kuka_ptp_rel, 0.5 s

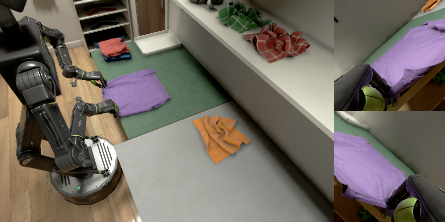R joints 4 49 -70 132 -38 -65 79, 309 -117 829, 36 8 -93, 91 19 37, 0, tips 14 38 125, 19 50 125, 4 48 125, -12 47 122, -28 49 109. L joints 24 51 -93 131 -38 -73 91, 307 117 826, 36 -8 -93, -91 20 -37, 0, tips 14 -39 125, 19 -51 126, 4 -50 125, -13 -47 122, -28 -49 109. Torso joints 475. Base. Camera 224 -1000 1803, 28 59 -76, 90 -43 0

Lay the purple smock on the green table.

R: PTP_REL {A1 0.22, A2 -0.41, A3 0.16, A4 0.05, A5 1.11, A6 -0.82, A7 -0.64}
L: PTP_REL {A1 0.45, A2 0.01, A3 0.35, A4 1.09, A5 1.86, A6 -0.73, A7 -1.35}
L: GRIP(37.9)
L: SET_thumb({thumb_x -3.3, thumb_y 52.5, thumb_z 12.5})
L: SET_index({index_x 1.4, index_y -38.3, index_z 7.0})
L: SET_middle({middle_x -0.8, middle_y -33.0, middle_z 4.3})
L: SET_ring({ring_x -1.0, ring_y -29.6, ring_z -0.1})
L: SET_little({little_x -0.2, little_y -27.4, little_z 0.5})
